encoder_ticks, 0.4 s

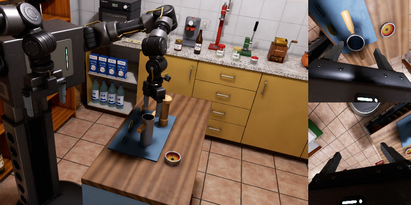R joints 132 30 -93 138 -73 37 -157, 345 -174 342, 0 0 -100, 0 100 0, 110. L joints 116 36 -117 116 -69 14 58, 480 247 202, 1 -3 -100, 94 -35 2, 84. Torso joints 802. Camera 1050 -615 825, -47 73 -49, 80 59 9
3546,2389,995,3615,1213,2472,258,110,3373,2454,722,3371,1260,2210,2711,84,802

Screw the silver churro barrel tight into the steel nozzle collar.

3546,2390,995,3617,1214,2472,259,110,3359,2436,723,3392,1252,2194,2778,84,802
